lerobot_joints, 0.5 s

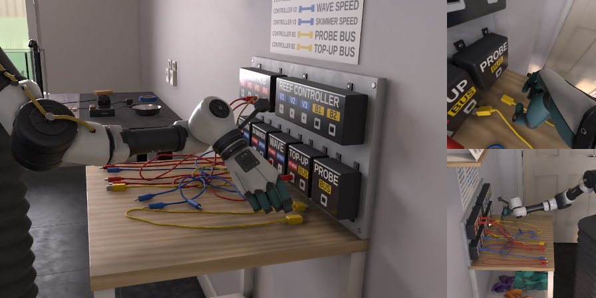R joints 6 45 79 0 -76 123, 414 -664 35, 44 -19 -88, -40 -91 0, 14, tips 17 26 107, 17 67 108, 6 43 74, -10 40 66, -21 39 60. Torso joints 365. Base. Camera -252 -1156 373, 69 68 -26, 70 -71 1
{"j1.pos": 6.4, "j2.pos": 44.9, "j3.pos": 78.8, "j4.pos": -0.3, "j5.pos": -76.0, "j6.pos": 122.8, "grip.pos": 15, "thumb_x.pos": 16.7, "thumb_y.pos": 26.2, "thumb_z.pos": 106.7, "index_x.pos": 17.2, "index_y.pos": 67.4, "index_z.pos": 107.9, "middle_x.pos": 6.0, "middle_y.pos": 43.2, "middle_z.pos": 74.1, "ring_x.pos": -9.8, "ring_y.pos": 40.1, "ring_z.pos": 65.9, "little_x.pos": -21.5, "little_y.pos": 38.8, "little_z.pos": 59.6, "t1.pos": 364.9, "forward.pos": 0.0, "left.pos": 0.0, "turn_left.pos": 0.0}

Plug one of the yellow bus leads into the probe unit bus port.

{"j1.pos": 20.2, "j2.pos": 36.2, "j3.pos": 59.8, "j4.pos": -11.0, "j5.pos": -72.4, "j6.pos": 123.9, "grip.pos": 15, "thumb_x.pos": 16.8, "thumb_y.pos": 26.0, "thumb_z.pos": 106.1, "index_x.pos": 17.1, "index_y.pos": 67.0, "index_z.pos": 107.8, "middle_x.pos": 6.4, "middle_y.pos": 43.2, "middle_z.pos": 74.3, "ring_x.pos": -9.8, "ring_y.pos": 40.2, "ring_z.pos": 65.9, "little_x.pos": -20.9, "little_y.pos": 38.7, "little_z.pos": 58.9, "t1.pos": 364.9, "forward.pos": 0.0, "left.pos": 0.0, "turn_left.pos": 0.0}
